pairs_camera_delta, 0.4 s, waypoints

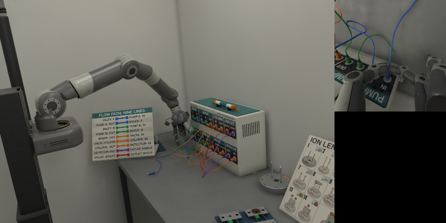R 126 161 1798, 41 91 1, -41 17 89, 0, tips 0 -14 160, 30 96 175, 0 6 161, -30 96 175. Base. Camera 689, -11 -96 -25

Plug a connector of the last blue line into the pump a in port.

position x=+12 y=-7 z=+6 rotation rx=+0.2 ry=-1.9 rz=-0.4 thumb thumb_x=+0 thumb_y=+24 thumb_z=-18 index index_x=+0 index_y=+0 index_z=+0 middle middle_x=+0 middle_y=-34 middle_z=-29 ring ring_x=+0 ring_y=-1 ring_z=+0 | base forward=+0 left=+0 turn_left=+0.0
